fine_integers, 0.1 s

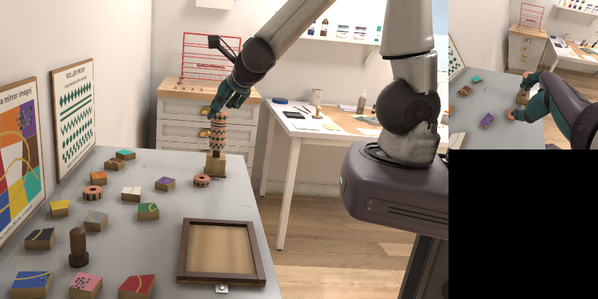R 501 -108 232, 48 0 -88, 16 -98 9, 54, tips 15 13 124, 24 82 126, 7 81 126, -10 40 66, -21 39 60. Base. Camera 191 792 453, 27 -91 -33, -94 -32 9
50133,-10770,23185,29860,2786,7625,5402,1490,1251,12441,2375,8198,12587,662,8107,12578,-972,3989,6616,-2092,3876,5980,0,0,0

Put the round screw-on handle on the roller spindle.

51069,-5782,22398,29599,6239,7017,4695,1490,1651,12441,2375,7883,12587,662,7724,12579,-979,4000,6557,-2062,3866,5982,1,-21,1
